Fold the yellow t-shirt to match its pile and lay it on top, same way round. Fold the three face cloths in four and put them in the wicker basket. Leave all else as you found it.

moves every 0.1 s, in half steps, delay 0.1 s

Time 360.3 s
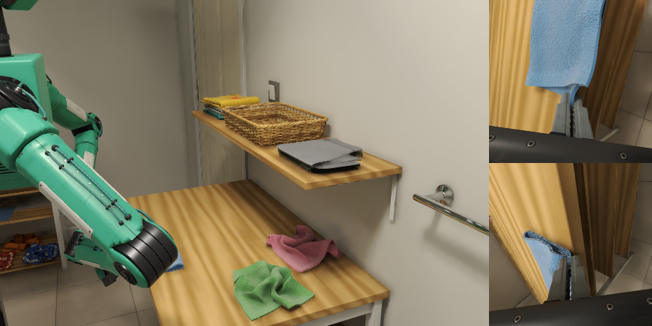C517 R421667523553568550434570474003e449601429 L399667583571570509434570474003e341589658

R501448502487500528500 L504448501489500528500
R505450503489500528500 L506450501489500528500
R509452506491500529500 L509452504489500528500
R515454508489502528500 L515454506489500528500e528438521
R516454508489502528500 L516456508488500530500
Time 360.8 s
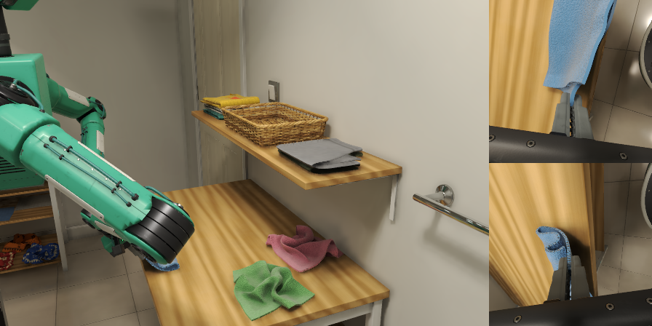C517 R423654525533584543418548468003e458589428 L401654584550586501418548468003e344576665

R518454509489500528500e535434507 L516454508488500530500
R516450510489500528500 L516450508487500528500
R518446511489500526500 L518446509490500524500
R520444511492500523500 L522444512490500522500
R523440514493500521500 L523442514493500521500
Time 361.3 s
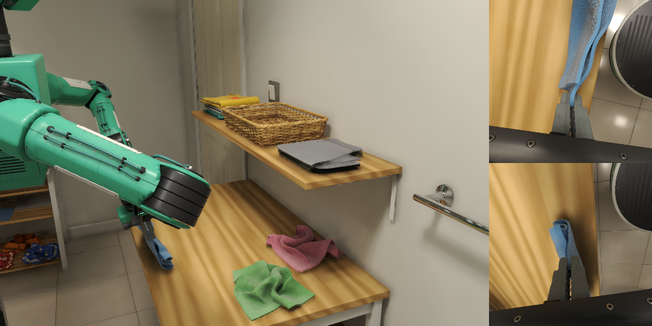C517 R428641528511594534410523464003e466573430 L406641587528596492409523465003e349560669

R525438515493502519500 L525440515493500521500
R523436516493502519500 L523438514491500520500
R517436513493500519500 L518436511491500518500
R508436508493500519500e513448505 L508434508494498517500e506458500
R501436504494500515500e510452509 L501434504494498515500e504460499
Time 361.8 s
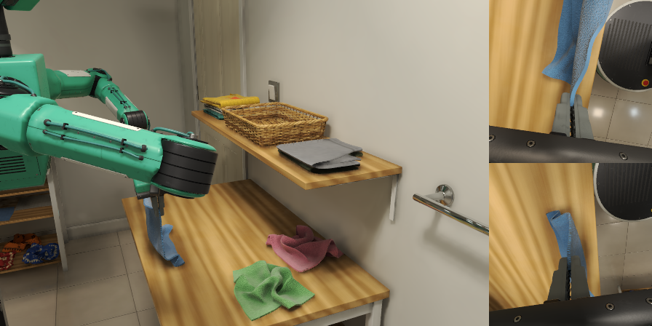C517 R434625532494596527407505464003e470559430 L412624591511598485407505464003e351548670

R495434503495500511500e507464504 L497434503495500511500
R491432502496500507500e506466508 L493434502498500508500
R489432501496500507500 L489432501498500508500
R487432503498500508500 L485430500498500508500
R483430502499500506500 L482430500496500507500
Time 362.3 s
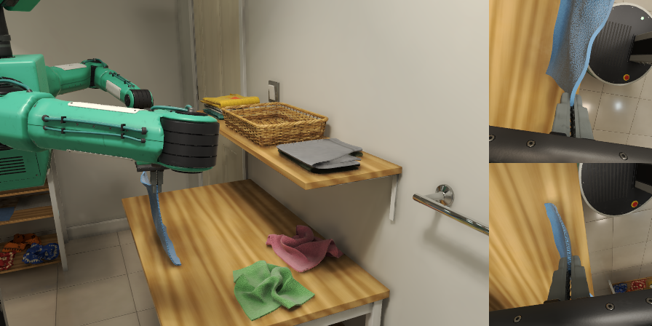C517 R433607533486596524407495464003e473548432 L411607592502598482407495463003e350539671

R480434499499500506500 L480436499497500505500
R484458498 L486458499499500504500
hold
hold
hold
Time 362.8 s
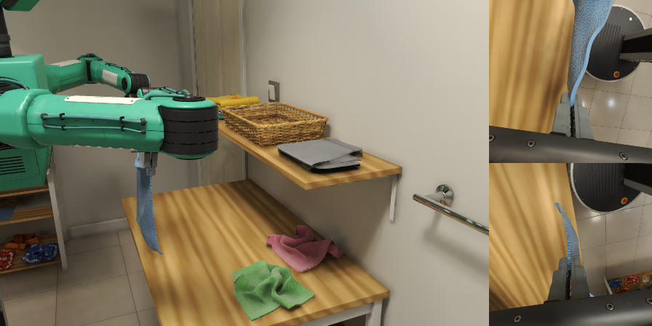C517 R430596533482596523407492464003e473542433 L408596592499598481407491463003e346534671

hold
hold
hold
hold
L499498498
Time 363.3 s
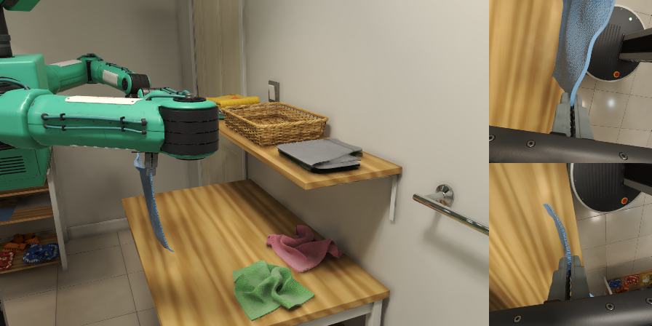C517 R430597533482596523407492464003e473542433 L408596592499598481407491463003e347534671

hold
hold
hold
hold
R470506488497500503500 L470506486499500504500e496498501
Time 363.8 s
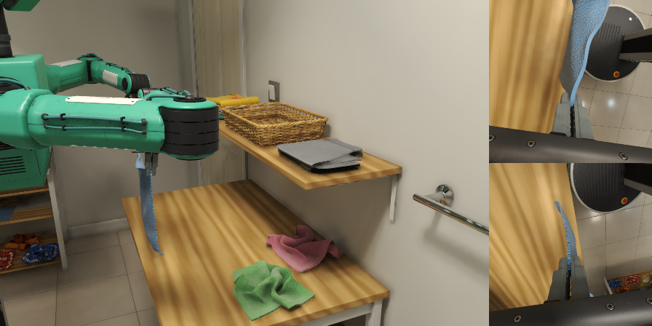C517 R430597533482596523407492464003e473542433 L408596592499598481407491463003e347534671

R446516478496500509500 L446516478496500509500e487504501
R442526475496500509500 L442526477496500509500e484512504
R455534481496500509500 L453532480496500509500e493518502
R468544486498500510500 L469542484496500509500e501518502
R478556488498500508500 L478556488498500508500
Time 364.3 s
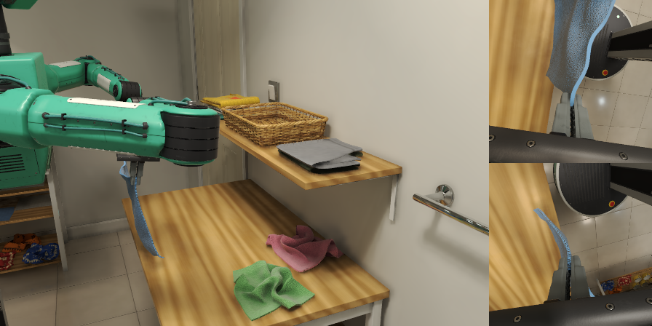C517 R419603529476595520408484464003e473545434 L397602587492597478408484464003e344536672

R484560492499500506500 L484560492499500506500
R487564493497500505500 L487562495499500506500
R497564497 L496564499
R508564502 L506564501
R517556504 L515556506
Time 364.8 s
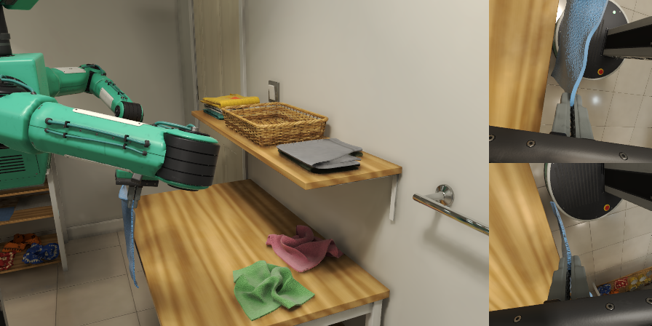C517 R416620528471594518409479464003e472556434 L394619587487596476409479464003e346544671

R525548506500500498500e496516499 L525546508500500498500e523514498
R538538512503500497500e498510501 L536538513
R548532516e499506504 L547530518501500496500
R555526520501500496500 L554526522501500496500
R558522523501500494500 L558524523503500495500
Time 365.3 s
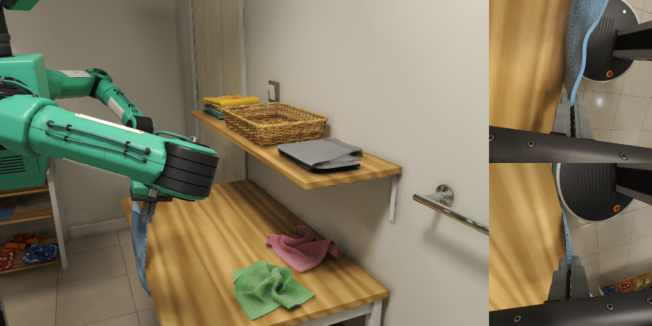C517 R426632531473594519409481464003e471561434 L404631590489597476409481464003e352548670

R558520523504500493500 L556522522504500493500
R557518520504500491500 L557518520504500491500
R557516520504500491500 L557516520504500491500
R556516522504500491500 L556516522505500489500e527500492
R558516523505500489500 L558516523505500489500
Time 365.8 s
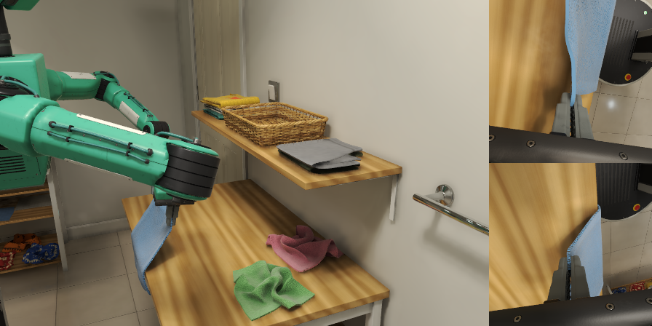C517 R442637537479595521408488464003e471562436 L420637596495598479408488464003e358551668

R559516521503500488500e504496516 L558516523505500489500
R557516520505500489500 L556516522505500489500
R556516522505500487500 L556516522505500487500
R557516520506500485500 L556518522505500487500
R559516521506500485500 L556518522506500485500
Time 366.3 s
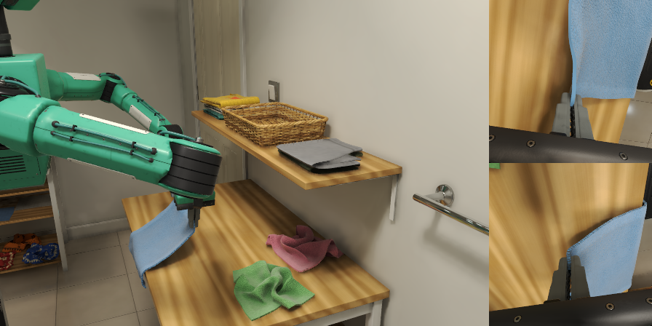C517 R457642544489596525407499463003e472563440 L435642602505598483407499464003e364552666

R559518521506500485500 L558518523506500485500
R556518522506500485500 L556518522506500485500e523508489
R556520522506500485500 L556518522506500485500e526508488
R553518519505500487500e501504519 L552516521506498485500e521510489
R533510510504502491500 L532510512
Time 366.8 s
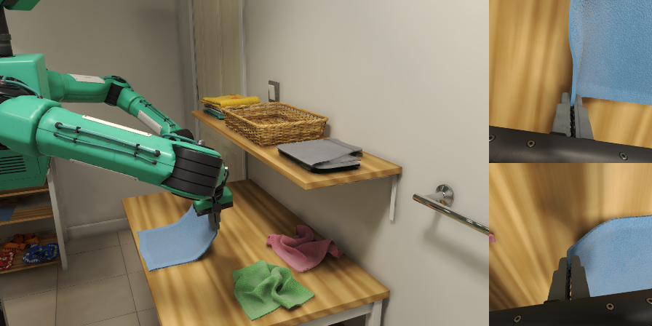C517 R473648550501595530408512463003e472565444 L451647609517598488407512464003e370555663

R512500503
R499498498500500498500 L499498498500500498500
hold
hold
hold
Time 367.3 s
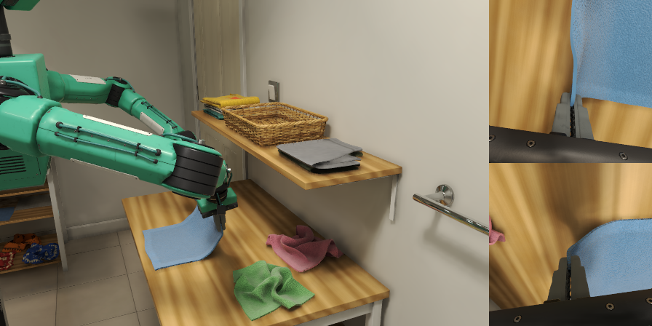C517 R476649551504595531408516464003e472565445 L454648610520597489408515464003e371556662

hold
hold
hold
R479488493 L481490493
R461482484 L464482487
R451480480 L456478485
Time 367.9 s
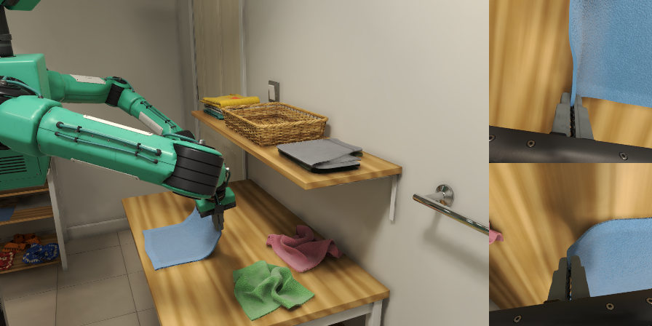C517 R473647550504595531408515464003e472565445 L452647609520597489408515464003e371555663

R451484480 L455482483502500499500
R453488480501500496500 L455486483503500495500
R453490482504500493500 L455490483502500492500
R451492482504500493500 L452492484502500492500
R451494480504500491500e497502489 L451494482504500493500
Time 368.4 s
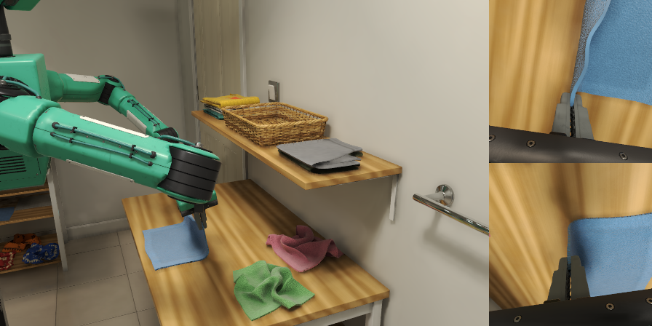C517 R461644545507594533409519464003e471565439 L440643605524597491409519464003e362554666

R453502480505500487500e494510490 L451500482505500487500
R455508483506498483500 L454506485506500483500
R457514483506500483500 L456512485509500482500
R459518482507500481500 L458516485509500482500
R461522482507500481500 L459522484507500481500
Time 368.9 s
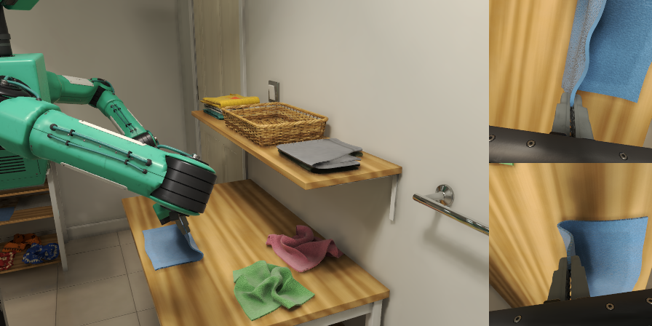C517 R449646541520591537412533466003e469569435 L428645601537593496412533465003e353557668

R463524485507500479500 L462524486507500479500e473526500
R465528485507500479500 L464526487509500480500e476532496
R467532485509500480500 L466530487509500480500e475538494
R468534486509500480500 L468532488509500480500
R470534486507498479500 L470534488509500480500
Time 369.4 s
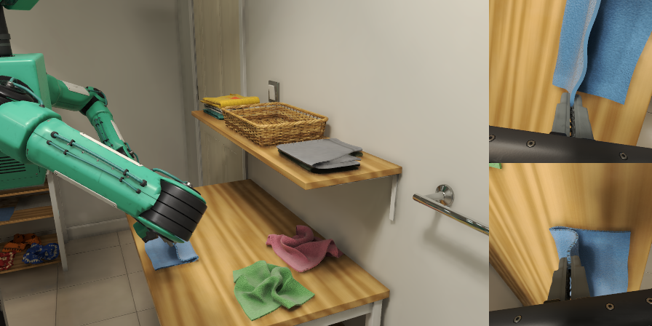C517 R440653537536583544420551469003e463581434 L418653598553585502420551468003e345566668

R474536487507498479500 L474536489509500480500
R476538490507500479500e475544502 L476538490509502480500
R480542491507500481500e476542506 L480540491507500481500
R483540494506500485500e478536505 L483540494506500485500
R491526496504500491500 L491524496
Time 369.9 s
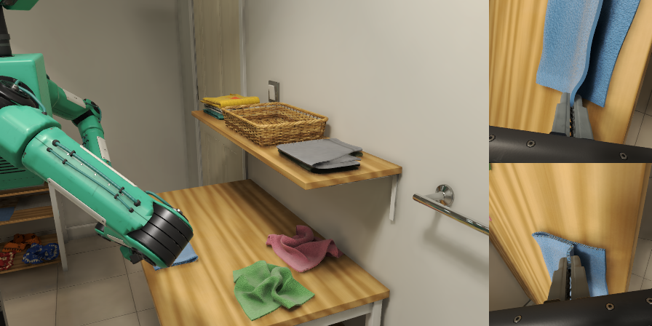C517 R434664535549572549430566472003e456594434 L412663595567574508430566472003e339577665

R497508497 L497508497
hold
R499498498 L500498500500500498500
hold
L498498500
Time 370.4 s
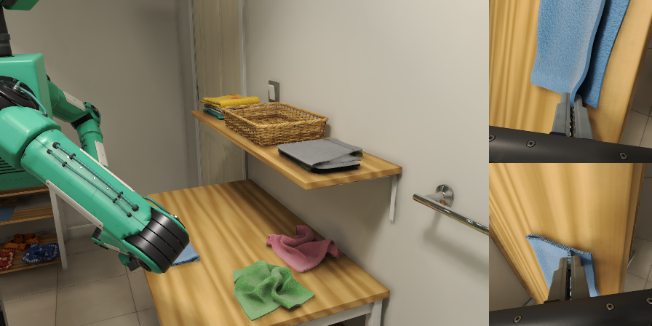C517 R433666534551570550432568473003e454597434 L412666595569572508432568473003e338580663

R499498498500500500510 L499498498500500500510
R500498498500500500509 L499496498500500500509
R500496498500500500516 L499494498500500500513
R498492500 L498492500
R496486499500500502500 L499488498500500502504
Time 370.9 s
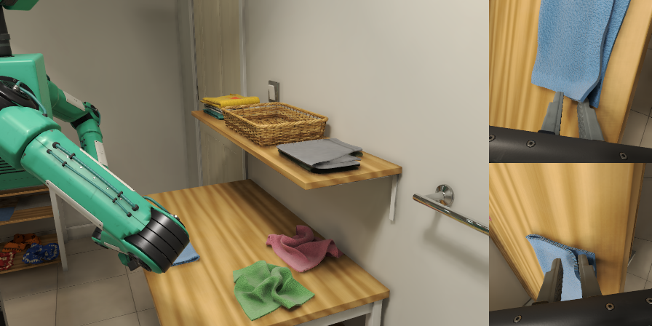C517 R433666534551570550432568473021e454597433 L411665595569572508432568473021e338580663

R491488496496500507500 L491488496498500508500
R484494492495500511504 L482492491497500512500
R474496489494500515500 L474496487494500515500
R468496486493500519505 L468496486493500519507
R468486486492502523500 L468486488490500522500
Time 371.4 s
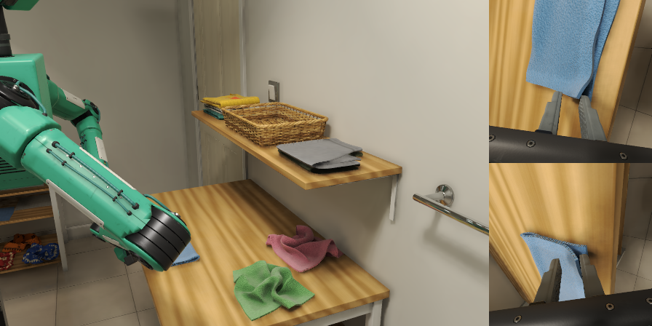C517 R429664533544577547426560470030e455595433 L407663593562579505426560471030e337578664

R474474489490502524500e518474502 L474472489490500524500
R490468498489492520500e531456508 L484468490491492520500
R516472510488478514503 L493474488492480516503
R531478518487470509500 L500480485493472513500e532506496
R532480520486468507500 L504482484495470511500
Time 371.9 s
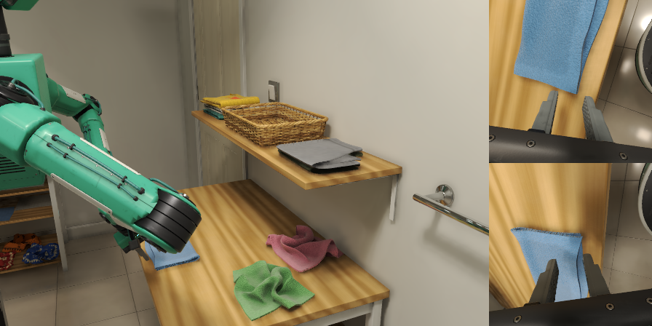C517 R428658533526587542421544458033e461587433 L403657591546589503420543459033e339573666

R530480522486468507500 L504482484495468511500
R528482519488468507503 L502484484493468511503
R526484519488468507500 L502488484493468511500
R526488521488468507500 L502490482493470511500
R524490520488468507500 L504490483493470511500
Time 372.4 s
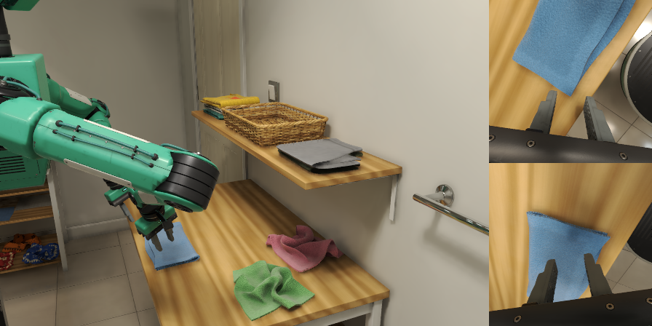C517 R435654538508593536435532431036e470569440 L404654587535593509431532435036e347577664

R524490518486468507503 L506492483495470511503
R520492519486468507500 L507494481495470511500
R518494517488468507500e513448548 L505496479494468509500
R516496518488470505500e508460549 L506496477494468509500
R516496520489470501503 L508498477492468506503
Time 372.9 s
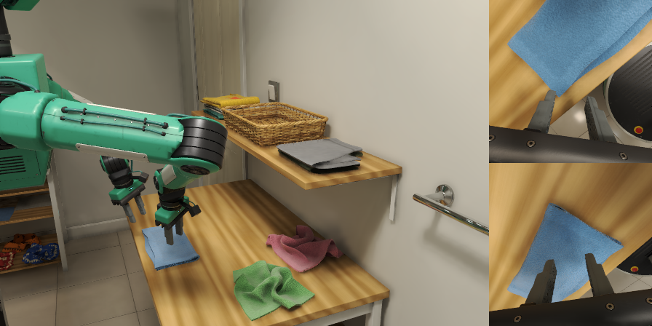C517 R441652544493597525457520412039e475555452 L406652582523597512451522416039e355582659

R513500522492468500500 L510500478491466502500e518518484
R513502524492468498500 L510502478492466500500e519518482
R510504527493470496500 L515504475491466502500
R509506531493470496503 L516506475491466502503
R506508534493470496500 L518506476492466500500
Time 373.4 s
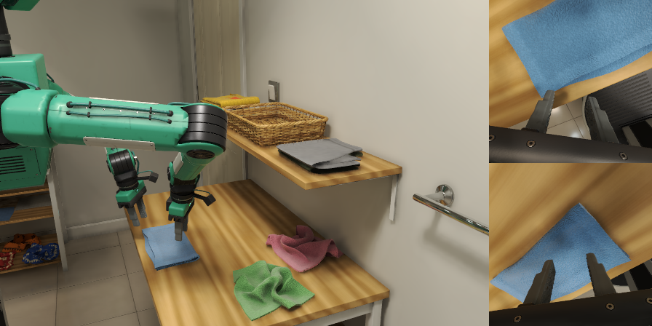C517 R445653551488598514484512402045e475550465 L409653576516598510479514403045e360588654

R503508538492470498500 L518508476494466500500
R501510539492470498500 L519510472491466502500
R498512541495470497503 L521512472491466502503
R496514542495470497500e482512564 L523514473492466500500
R495516544493470496500 L526514471492466500500
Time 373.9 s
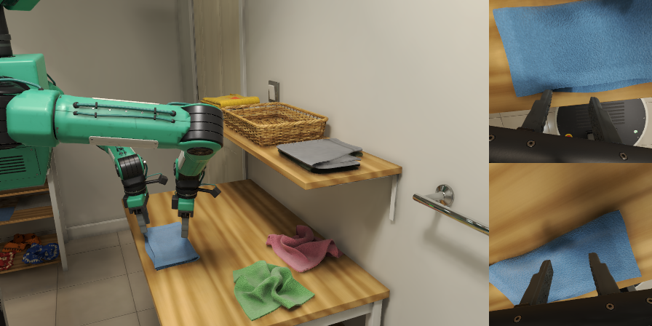C517 R445656561488599504513506401048e472553479 L415656570512599507510506401048e364596648

R493518544493468496500 L526518471492466500500
R491520545495468497500 L526518471492466500500
R494514533497478497500 L518514478494476500500
R496506516498490500503 L509504488498488501503
L501500494500498500500e509496498
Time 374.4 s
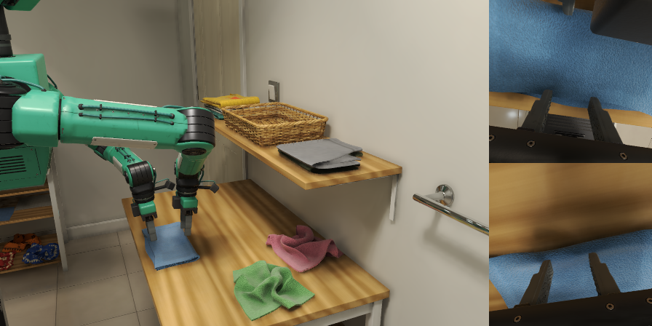C517 R444661572490599496537500407048e466557495 L421660563510599503536500407050e366603640

hold
hold
R499498498
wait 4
R501498496
L500498498
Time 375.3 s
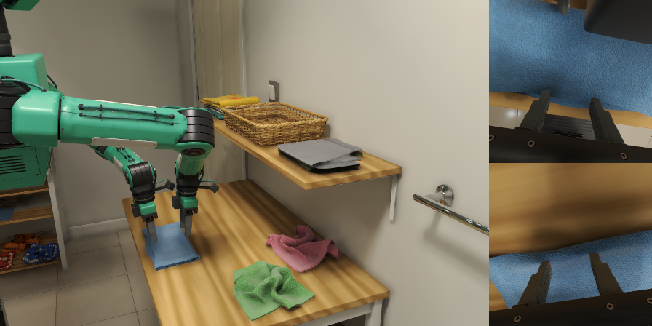C517 R444661572490599496537500407051e466558496 L421660563510599503536500407051e367603640

hold
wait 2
R496506499 L498504500
R494512499 L499512498500500498500
R494518499500500502500 L500520498
R494522500 L500524498501500496500
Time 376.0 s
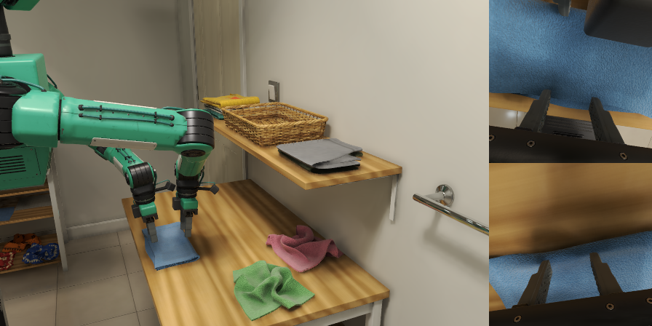C517 R444662572490599496537500407051e466559496 L421662563510599504536500407051e366603640

R492526500500500502500e490518514 L500526498
R492524500498500501500e488518514 L499524498502500499500
R492520500e489518510 L500520498502500499500
R494516499500500502500 L500516498
R496510499 L499510498500500498500
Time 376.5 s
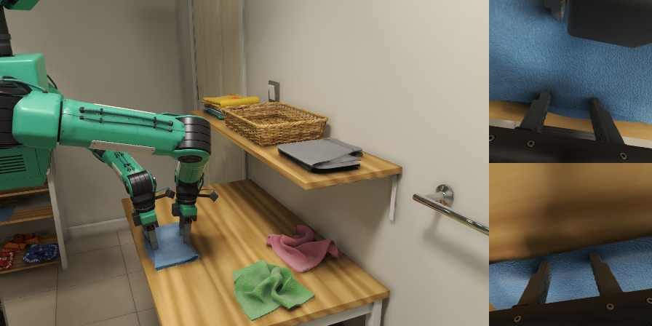C517 R442669573488599495537499407051e463563498 L421668563512599505536500407051e365605638

hold
hold
R499502498500500500495 L499504498500500500494
R499504498 L499506498
R499506498500500500497
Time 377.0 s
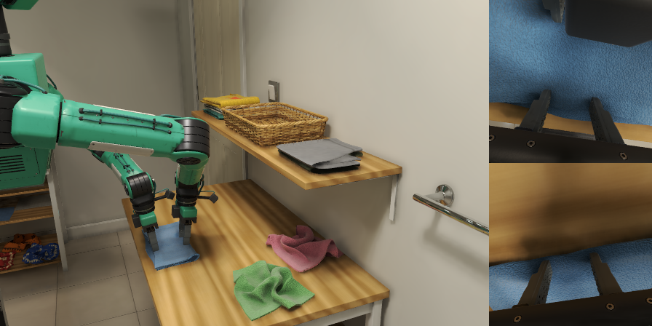C517 R442670573487599495537500407046e463564498 L421669563513599505536500407049e365605638

L498506500
R499506498500500500495 L498506500500500500493
hold
hold
hold
R499506496500500500493 L498506500500500500493
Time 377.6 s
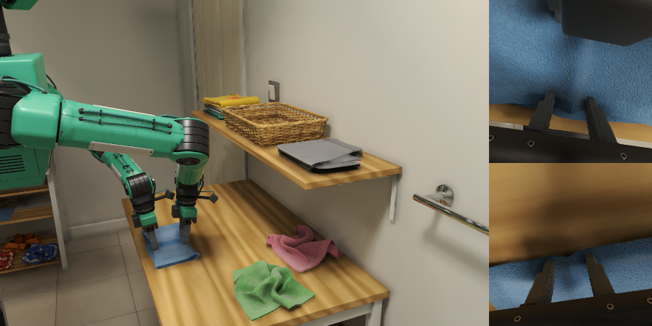C517 R442670573487599495537500407040e463565498 L422669563513599505536500407039e365605638

hold
hold
hold
R499506496500500500492 L498508500500498502492
hold
L498506500500500500500
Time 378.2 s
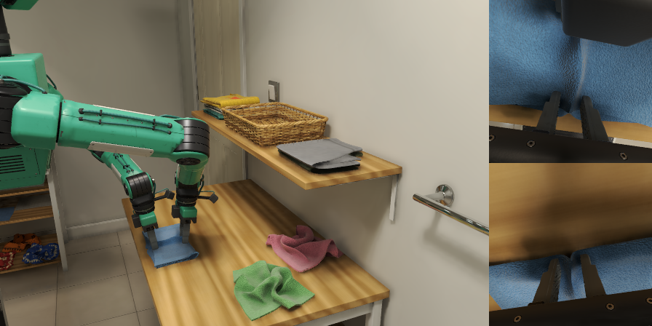C517 R442670573487599495537500407027e463565498 L422669563513599505537500407027e365605638

hold
R499506498500500500493 L498508500500500500493
hold
hold
hold
R499506496500500500492 L498508500502500500492
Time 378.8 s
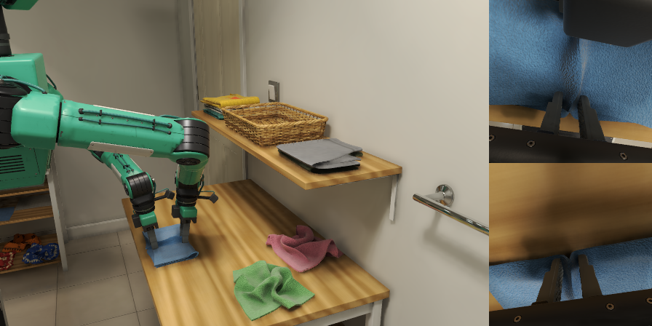C517 R442670573487599495537500407021e463565498 L422669563513599504537499407021e365605638

hold
R499506498
hold
R499506498500500500493 L498508501500500502493
hold
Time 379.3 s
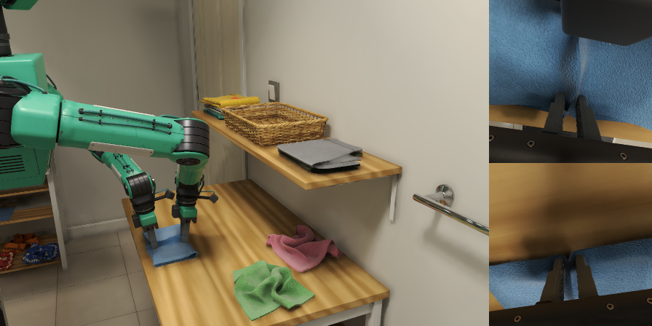C517 R442670573487599495537500407011e463565498 L422669563513599505536500407011e365606638

hold
hold
R499506498500500500495 L498508501500500500494
hold
R499506496500500500495 L498508500502500500495
R499506496500500500495 L498508500502500500495
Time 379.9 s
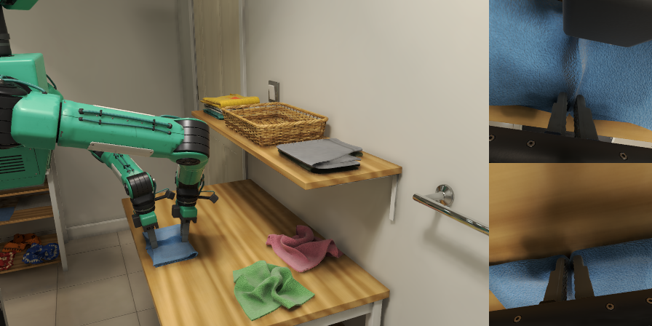C517 R442670573487599495537500407010e463565498 L422669563513599504536499407010e365605638

R499506498500500500495 L498508501500500500495
L498508501500500500500
hold
hold
R499474498 L498474500
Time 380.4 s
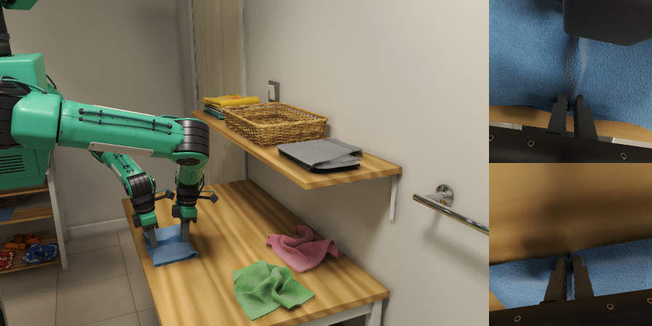C517 R442670573487599494537500407009e463565498 L422669563513599504537499407010e365606638

R499440498 L498442500
R499420498500502498500e519444490 L500422500500502500500e521474516
R497416497500504500500e517440490 L498418500502504500500
R499418498500506500500 L498418500502506500500
R500420498500506500500 L498420500500506500500
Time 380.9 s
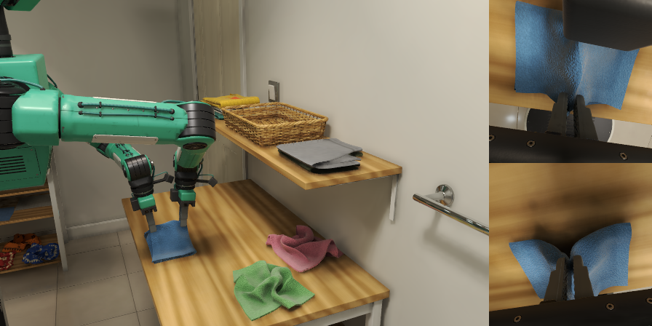C517 R442653573487599495535500406009e467554496 L422653563513599505535500406009e368601641

R501420496500508500500 L500420500500508500500
R501420496500508502500e510452486 L500420500500508500500
R501420494500510502500 L500420502502510500500
R501422494502512500500 L499424504502512500500e526462511
R502424492502520500500 L501426504502520500500
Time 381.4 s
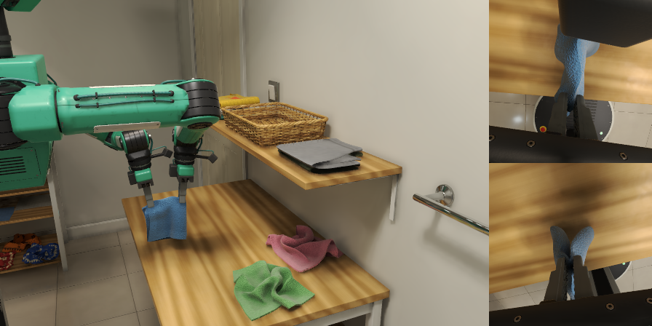C517 R443632572487599496528500404009e470541491 L421631564514599504528500404009e374594644

R502430490502526500500 L500432506502526500500
R500458494502520500500 L499456504502520500500
R499484496
hold
hold
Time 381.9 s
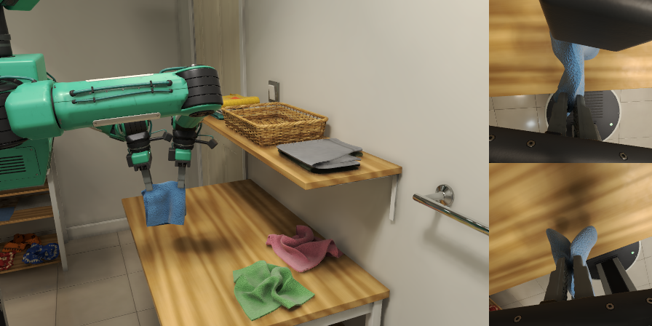C517 R443621571486599499514501401009e471533486 L422620565514599503514501401009e378587646

hold
hold
hold
R496500499
hold
